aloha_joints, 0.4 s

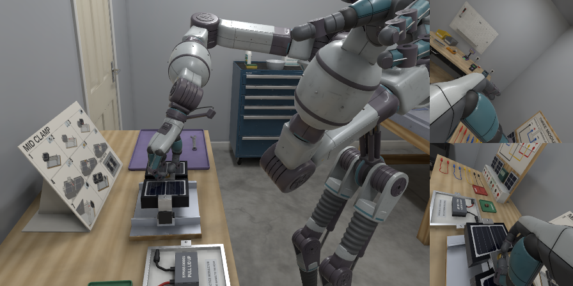R joints 115 32 -115 102 62 -43 55, 737 4 132, 0 -1 -100, 86 51 0, 5, tips 24 40 133, 27 77 135, 8 55 89. L joints 71 -4 30 130 -28 -89 57, 637 526 579, 97 7 -24, 7 -100 -1, 119, tips 21 14 152, 30 -130 154, 6 -130 154. Torso joints 528. Base. Camera 941 859 612, -36 -85 -39, -93 38 3
[1.239, -0.063, 0.522, 2.268, -0.493, -1.552, 1.003, 1.00, 0.021, 0.014, 0.152, 0.030, -0.130, 0.154, 0.006, -0.130, 0.154, 2.000, 0.562, -2.002, 1.776, 1.081, -0.745, 0.956, 0.04, 0.024, 0.040, 0.133, 0.027, 0.077, 0.135, 0.008, 0.055, 0.089, 0.528, 0.000, 0.000, 0.000]

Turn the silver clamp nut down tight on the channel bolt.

[1.237, -0.064, 0.522, 2.267, -0.494, -1.550, 1.003, 1.00, 0.021, 0.013, 0.152, 0.030, -0.130, 0.154, 0.006, -0.130, 0.154, 1.978, 0.578, -1.983, 1.662, 1.595, -0.585, 0.110, 0.04, 0.024, 0.040, 0.133, 0.027, 0.077, 0.135, 0.008, 0.055, 0.093, 0.528, 0.000, 0.000, 0.000]
